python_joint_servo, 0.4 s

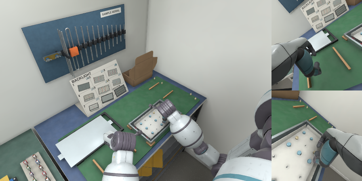R joints 16 -3 -9 119 -44 -115 66, 517 -234 887, 0 1 -100, 18 -98 -1, 7, tips 24 38 133, 26 78 135, 9 55 93. L joints 29 39 -29 127 21 -88 43, 575 183 950, 0 -1 -100, -100 1 0, 16, tips 24 -33 133, 26 -84 135, 8 -55 93. Torso joints 550. Base. Camera 162 448 1783, 52 -54 -65, -71 -70 1
right.servo_j([0.273, -0.058, -0.159, 2.084, -0.772, -2.008, 1.151])
right.gripper.move(0.007)
right.move_thumb(0.024, 0.038, 0.133)
right.move_index(0.026, 0.078, 0.135)
right.move_middle(0.009, 0.055, 0.093)
left.servo_j([0.506, 0.674, -0.512, 2.210, 0.366, -1.540, 0.746])
left.gripper.move(0.016)
left.move_thumb(0.024, -0.033, 0.133)
left.move_index(0.026, -0.084, 0.135)
left.move_middle(0.008, -0.055, 0.093)
torso.move(0.550)
base.move(0.000, 0.000, 0.000)

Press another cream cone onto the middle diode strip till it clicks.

right.servo_j([0.248, 0.033, -0.018, 2.172, -0.631, -1.950, 0.986])
right.gripper.move(0.008)
right.move_middle(0.009, 0.054, 0.092)
left.servo_j([0.505, 0.675, -0.510, 2.209, 0.367, -1.538, 0.746])
left.move_index(0.025, -0.083, 0.135)
left.move_middle(0.008, -0.054, 0.093)
